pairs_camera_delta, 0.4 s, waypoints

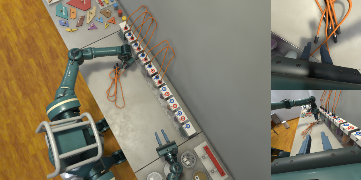R 139 249 1193, -37 -83 42, 93 -34 15, 30. L -65 -182 1471, -3 30 95, -82 -56 15, 28. Base. Camera 1429, 4 -29 -96

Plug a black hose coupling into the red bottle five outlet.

R: position x=+4 y=+13 z=-7 rotation rx=+2.1 ry=-1.3 rz=-2.1 | L: position x=+0 y=+2 z=+8 rotation rx=+0.1 ry=+0.0 rz=-0.2 | base forward=+0 left=+0 turn_left=+0.0
